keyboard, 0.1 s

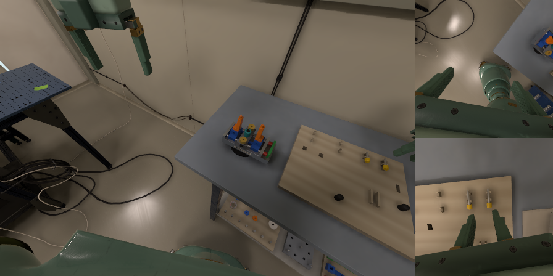R 620 397 247, 8 98 17, 90 0 -44, 32. L -186 155 323, 0 100 0, 98 0 -19, 110. Base. Camera 513, 0 78 62, 100 0 0

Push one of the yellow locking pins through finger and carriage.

R> d2 f10 e1
